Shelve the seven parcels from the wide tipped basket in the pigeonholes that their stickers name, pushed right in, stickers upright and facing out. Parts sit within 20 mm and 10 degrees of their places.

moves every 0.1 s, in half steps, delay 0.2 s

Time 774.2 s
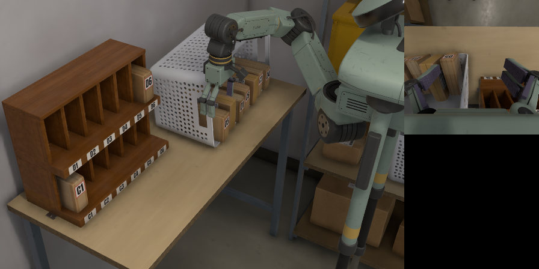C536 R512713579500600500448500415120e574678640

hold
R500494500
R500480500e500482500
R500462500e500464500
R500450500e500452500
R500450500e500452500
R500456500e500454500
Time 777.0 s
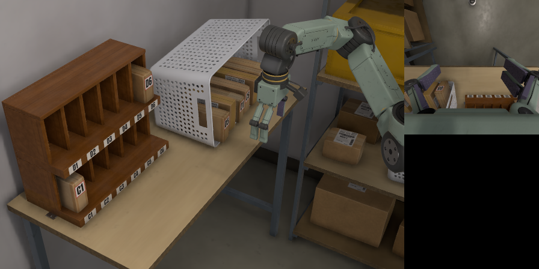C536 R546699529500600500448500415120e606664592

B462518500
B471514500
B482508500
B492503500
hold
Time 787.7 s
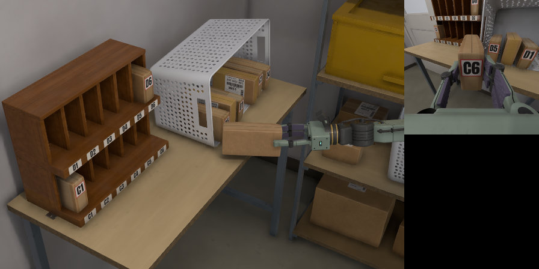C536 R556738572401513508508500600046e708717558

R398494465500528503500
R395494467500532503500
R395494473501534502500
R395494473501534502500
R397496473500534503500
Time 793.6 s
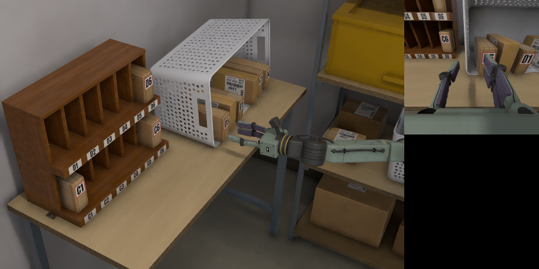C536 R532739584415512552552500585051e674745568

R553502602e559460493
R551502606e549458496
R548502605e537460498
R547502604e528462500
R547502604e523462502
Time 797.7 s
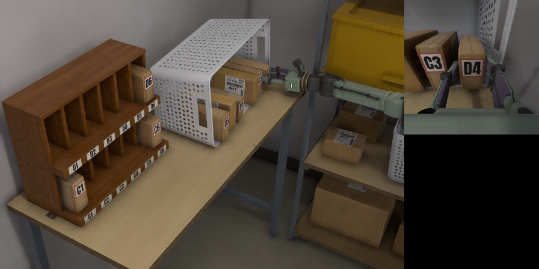C536 R559746683414512550550500586049e662721580

R536482475
R563472463
R578468453
R592468448e609470462
R593470443e605472455
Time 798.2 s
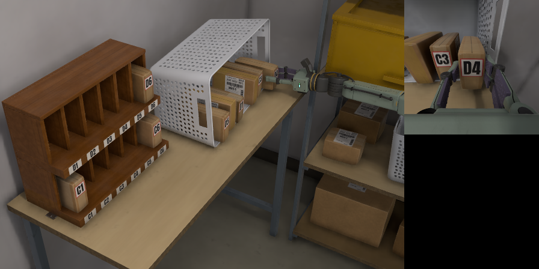C536 R568743678415512551551500586048e673719578

R596470444
R592470439
R568468425500492500500
R538466408500488500500
R494466396501482502500
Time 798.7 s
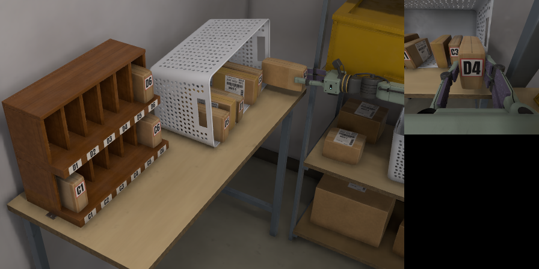C536 R594735661414513550550500587047e704710562

R465472394501480502500
R448474393501478502500
R447474396501478502500
R447472396500478503500e509480492
R447472396500478503500e506480495
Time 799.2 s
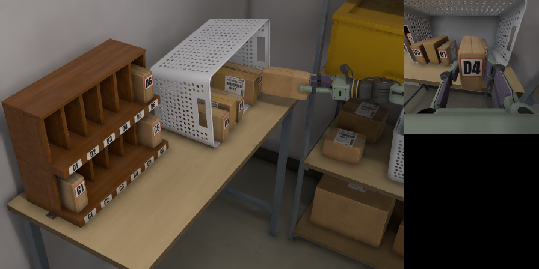C536 R588729637408513537537500593047e711706556

R448474393501478502500
R450476396501478502500
R450476396498478501500
R449474394498478501500
R447474396501480502500
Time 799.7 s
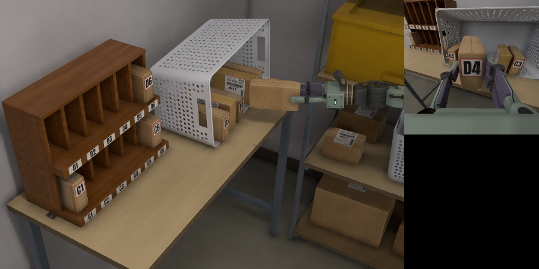C536 R575723610403513519519500598047e713701555

R446474397501482502500
R443474399501486502500
R437474402500490503500
R429474411
R423474416498500501500
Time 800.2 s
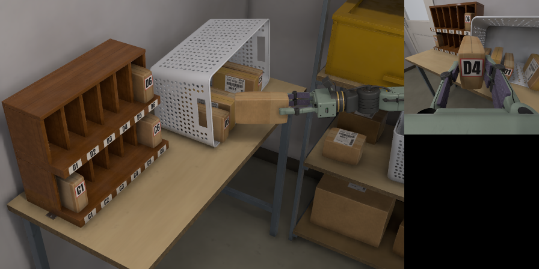C536 R561717583401513505505500600047e709696558

R419476424500506500500e427508553
R413474426501510502500e406520559
R408476436500516503500
R402472438500520503500
R403476443500522503500
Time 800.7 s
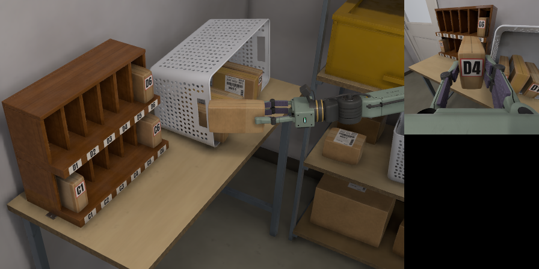C536 R537710562401513511511500599047e686697574

R402474444501524502500
R399474444501524502500
R399474444501522502500
R399474444500524503500
R402474444500524503500
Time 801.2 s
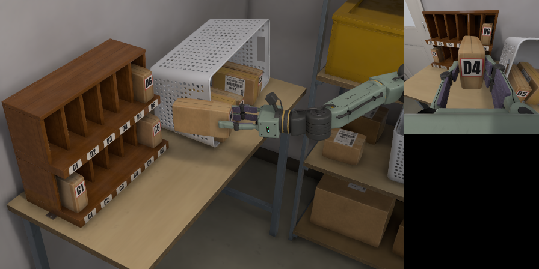C536 R515704549405513529530500596047e652695582

R402474444501524502500
R404474444501522502500
R422478456500518503500
R442484468500514503500
R470490486
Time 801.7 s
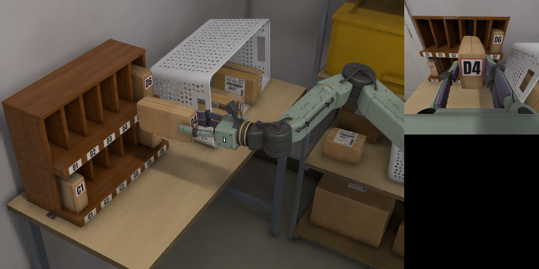C536 R490698534413513548548500587047e608690573

R491496495
hold
hold
hold
hold
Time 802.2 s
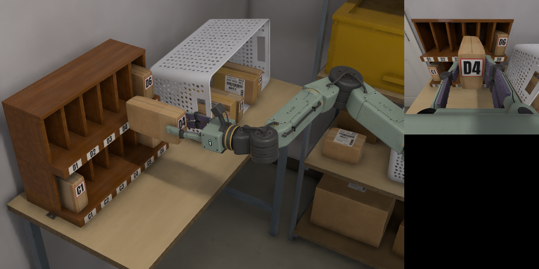C536 R485697531415513552552500585047e597689566

R479500512501502502500
R458500524503504503500
R444502533
R444502533503502503500
R446500535501502502500
R449500532
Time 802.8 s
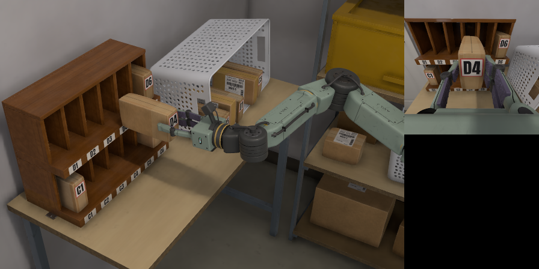C536 R478698535416512553554500584047e594690565

R449500532
R449502532
R443502534e476502481
R438502538
R431502542
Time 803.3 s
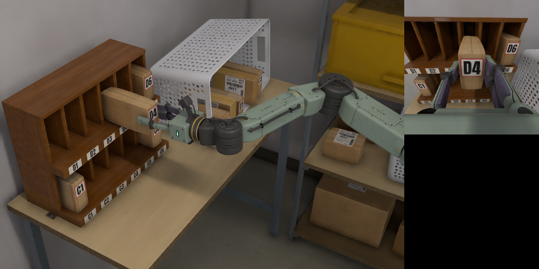C536 R464698544417512554555500584047e590692561

R432504543
R443504534
R455502530
R467502520
R479502515
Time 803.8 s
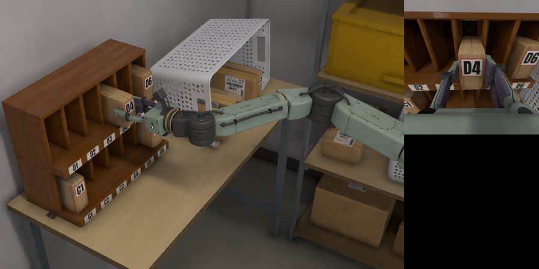C536 R447699554417511554555500584047e582694554

R489504506
R495502504
hold
hold
hold
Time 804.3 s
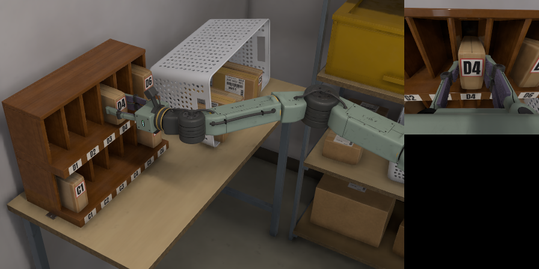C536 R442700557417510554555500584047e579696551

hold
R500502500499500498510
R500502500499500498505
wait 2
R514498491
R536498478
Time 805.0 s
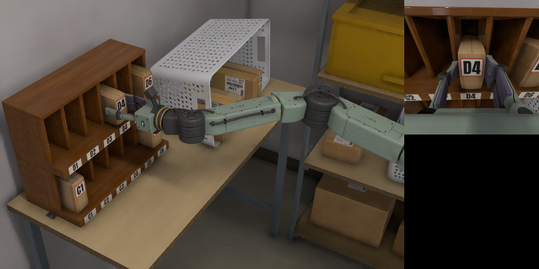C536 R442700557417511554555500584053e579696551

R563500466e534486534
R586504457
R601512466
R607518482500498500500
R609528506
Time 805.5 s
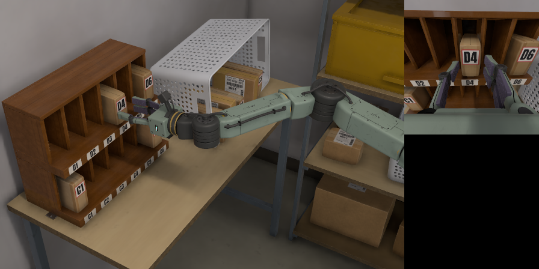C536 R454700551417511554554500584053e586694558

R607534526499498498500
R604538541499498498500
R601540546
R599542548500498500500
R599542548500496500500e612514538
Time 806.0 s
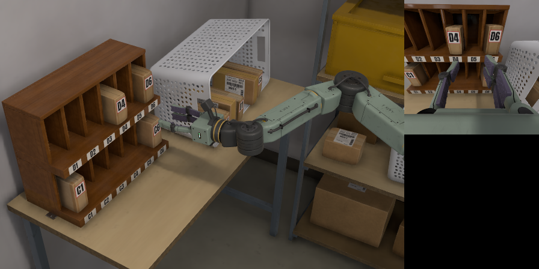C536 R484708554415512552553500585053e612697575

R599542548
R599540548500498500500
R599542553499498498500
R597540557499496498500
R590536565
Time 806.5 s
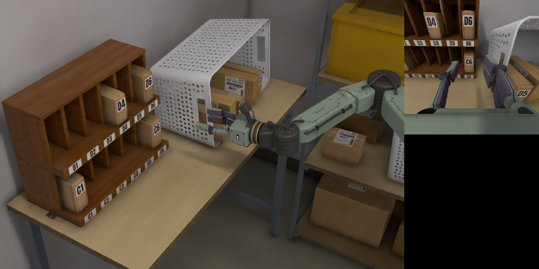C536 R506717564414511550551500586053e635701582

R587534574500498500500
R576530582500498500500
R570528590500498500500
R561522595500498500500
R554518600
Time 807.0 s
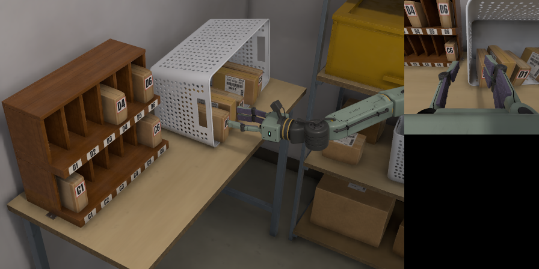C536 R529726582413512548549500587053e667705580

R550516604500498500500
R547516607
R546516610
R544514606
R544514609
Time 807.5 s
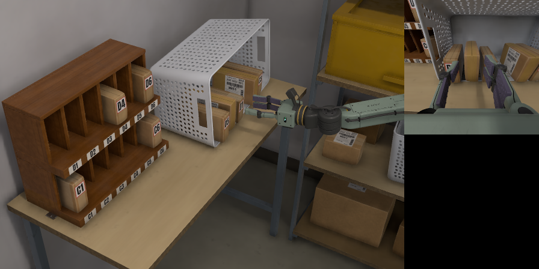C536 R543731608412512547547500588053e685708574

R545514608500498500500
R544514606
R545514608
R544514606
R544514606500500497500
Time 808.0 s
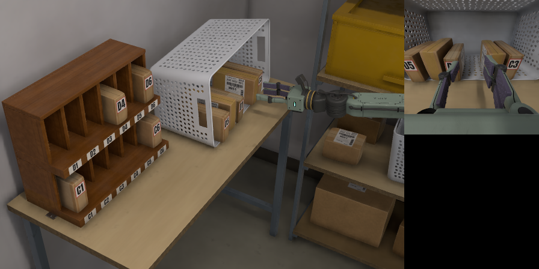C536 R554735635412512546546500589053e690714571

R538512593
R533508577500500500500
R520508546
R508502519
hold
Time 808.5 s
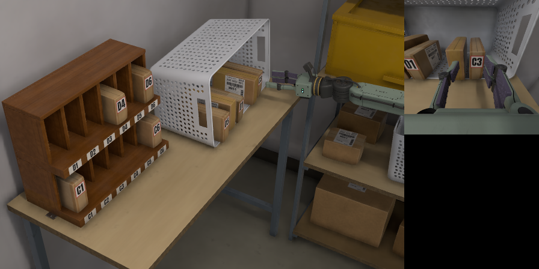C536 R565738662411512545545500589053e685721573

hold
hold
hold
R484514508
R470526517500502500500
R460526520
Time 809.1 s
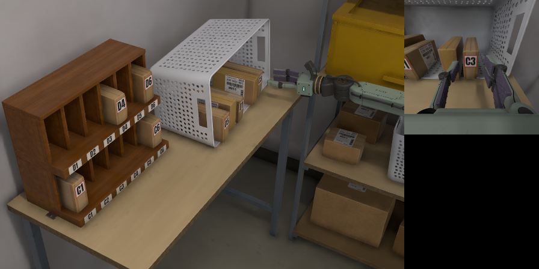C536 R565738663412512545545500589053e684721573

R464514519
R466508518
R467506517
R467504517
R469504516
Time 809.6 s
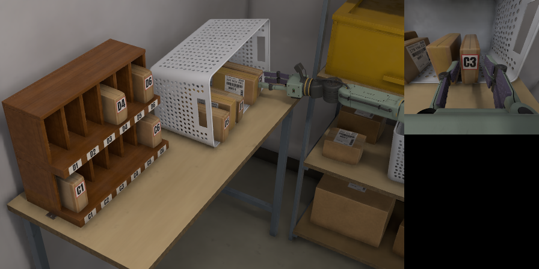C536 R557743667412512546546500589053e674725576

R479504509
hold
hold
hold
R501500502500500500460
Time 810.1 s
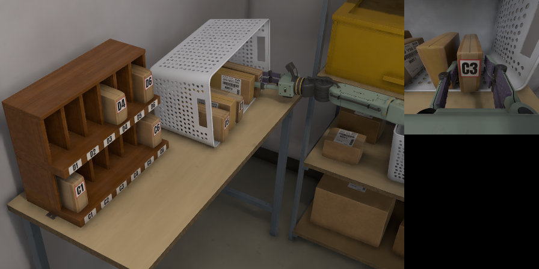C536 R551744670412512546546500589053e667726578

R500500500500500500460
R500500500500500500460
R500500500500500500460
R501500502500500500490
R501500502500500500490
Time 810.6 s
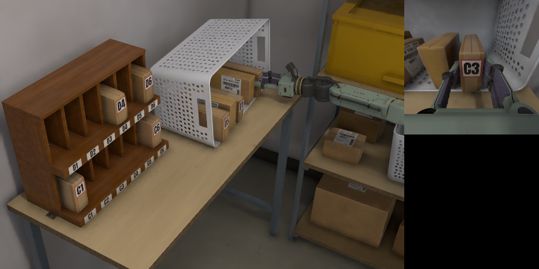C536 R551744670412512546546500589043e667726577

R503498497500500500490
R517490489
R535482476
R560480466
R578484456
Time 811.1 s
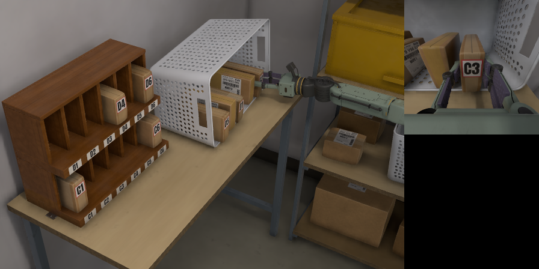C536 R552744669412512546546500589042e669725577

R591492450
R597492448e600494448
R599492447
R603492446
R597494445
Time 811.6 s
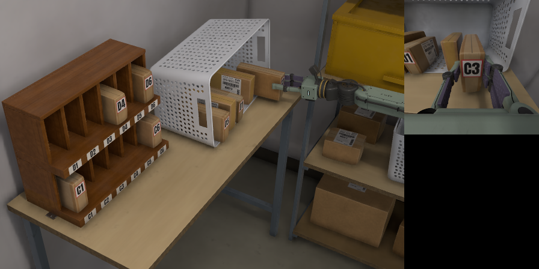C536 R575740657412513546547500589042e697721566

R594492441
R556492423501490502500
R515494405501484502500
R474496397501480502500
R454494398500478500500
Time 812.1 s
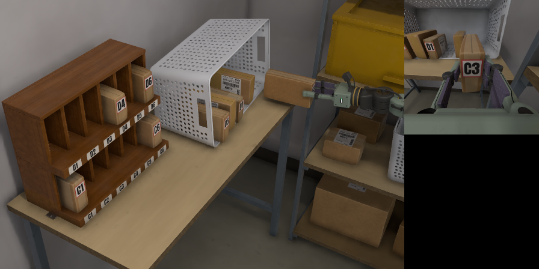C536 R595739640411513543543500590042e715721550

R443496397500476500500
R443496397500476503500
R444496398500476503500e498498504
R444496398501476502500e496492508
R444496398500478500500e492494512
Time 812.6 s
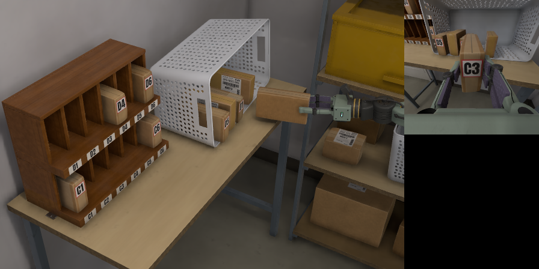C536 R585738617405513527528500596042e716720548

R444494398501478502500e486502514
R441496398501480502500
R440496402500482503500
R435496406498488501500
R429496408500492500500
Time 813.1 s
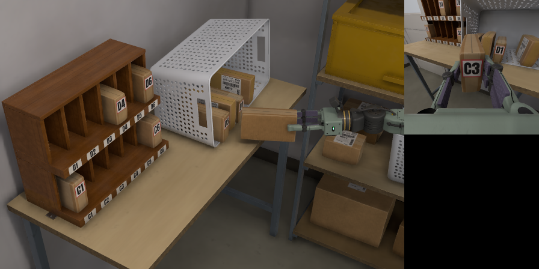C536 R570738590401513509509500600042e714718551

R427498415500498500500
R424496418500502503500
R419496421500508503500
R415496425500512500500
R413496429500516500500e373502566
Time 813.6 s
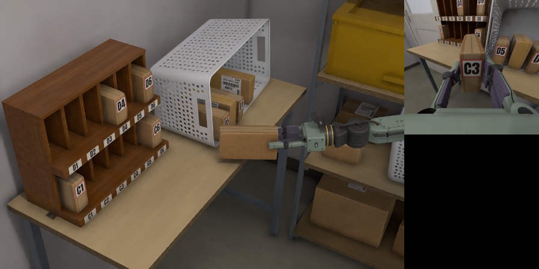C536 R552737568401513504504500600042e702714563

R409496430501518502500e358520560
R410496432500518503500
R411496433500518503500
R410496432498518501500
R408496433501518502500
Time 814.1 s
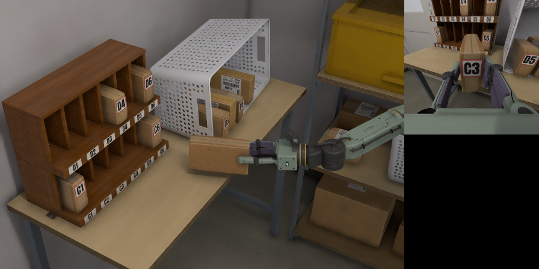C536 R529737549403513519519500598042e668715579

R407496432501520502500
R411496433501520502500
R411496431498518501500
R410494432500518503500
R409496430500520503500
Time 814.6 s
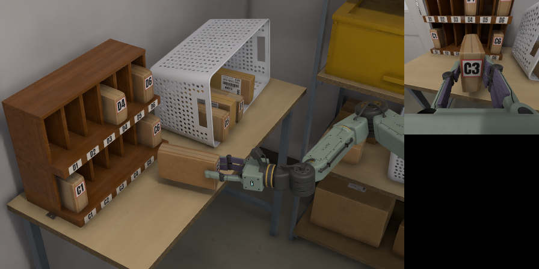C536 R506736532407513535536500593042e624724577

R412496435501518502500
R430496446501514502500
R449494464501510502500
R473496483
hold
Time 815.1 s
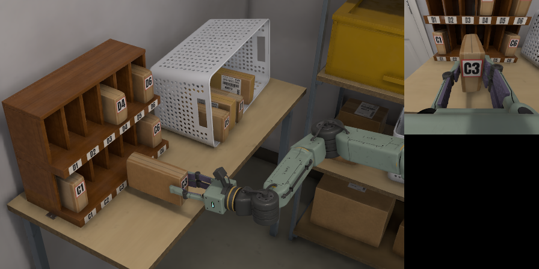C536 R484736514415513551551500586042e588729555

hold
hold
hold
R479500512500502503500
R456500526
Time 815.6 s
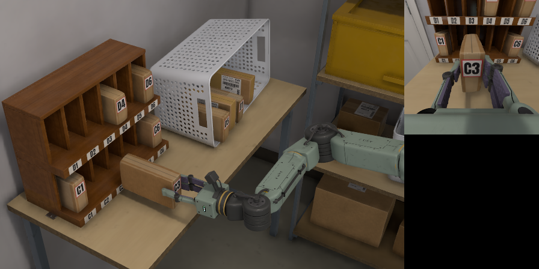C536 R481735513415513552552500585042e586728554

R438500538500502500500
R434500542500502500500
R437500539
R443502534
R446500532501500502500
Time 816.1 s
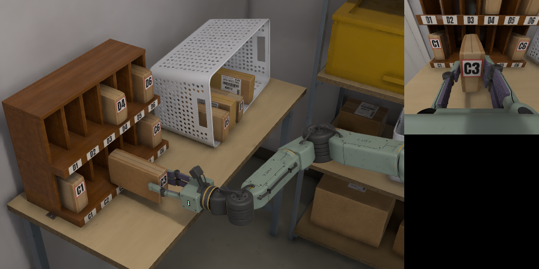C536 R469736521416513553554500584042e583727552

R446500535
R443502534
R437502539
R431502542
R430502545
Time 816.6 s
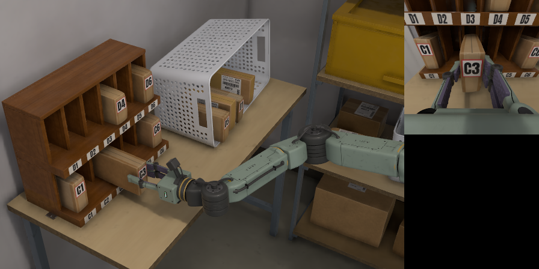C536 R454737530417513554554500584042e579725547

R438502538
R450502531
R462502523
R476500518
R488500507
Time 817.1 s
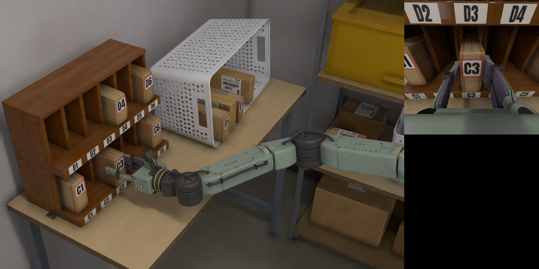C536 R439738539417513554554500584042e573723541

R495500504
hold
hold
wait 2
R500500500499500498510
R500500500499500498505
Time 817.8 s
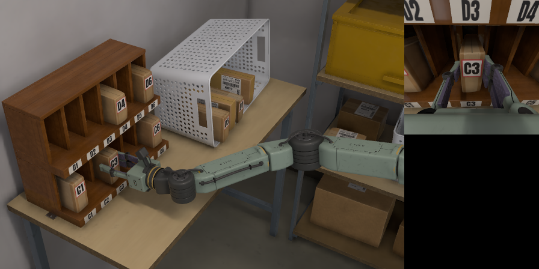C536 R436738541416512554554500584042e572723538

hold
hold
R514502491
R536500478e516502526
R565500462e529506541
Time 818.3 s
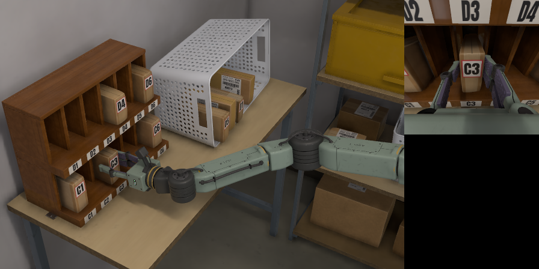C536 R436738541417513553554500584048e572723538

R585500453e540514548
R601502450e542516548
R606500459
R614498471500500500500
R616500487500498500500
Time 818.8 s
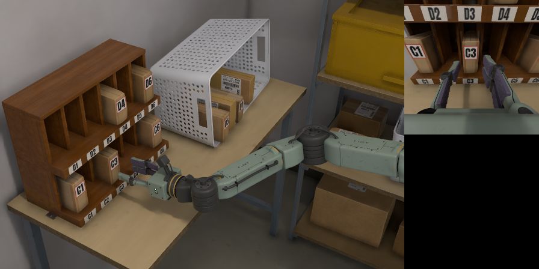C536 R456738530416513553554500584048e582726551

R616500508
R614500528502498499500
R605498545502496499500
R601498562499496498500
R589498577499496498500
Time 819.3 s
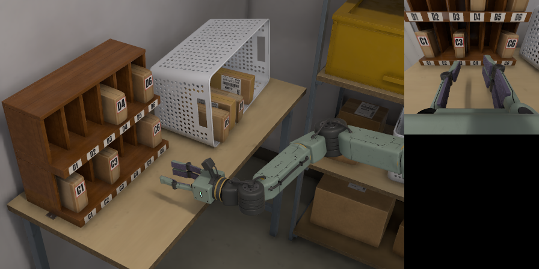C536 R482738530415513551552500586048e597729563

R583498587499496498500
R575500594500496497500
R568498597500494497500
R566498601500494500500
R563498601500494500500
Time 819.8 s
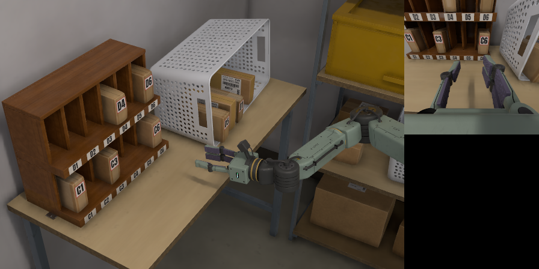C536 R505737549413515547548500588048e627727577

R564500600499494498500
R566498601499494498500
R564496600499494498500
R564498603
R564498600500496497500
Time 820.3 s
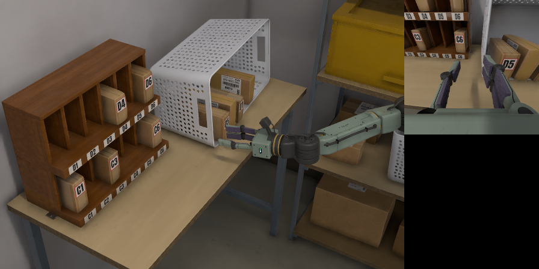C536 R521737574411516542543500590048e660720580

R564498600500494497500
R566496601499494498500
R563498598500494500500
R562498597500494500500
R562498600499494498500
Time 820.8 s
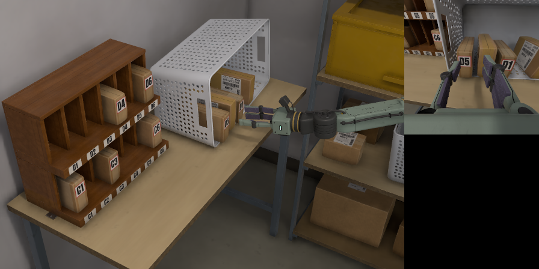C536 R538736600409517538539500592048e683711575

R562498600499494498500
R560498604500494497500
R550496604500490497500
R534494607499486498500
R522494601497486497500
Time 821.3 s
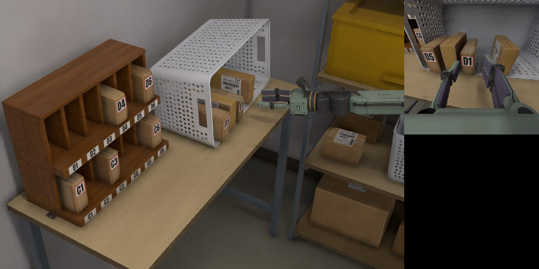C536 R554736626407518533534500594048e692707571

R508496579499488496500
R501494551500492497500e461486519
R499498521500496500500
hold
hold
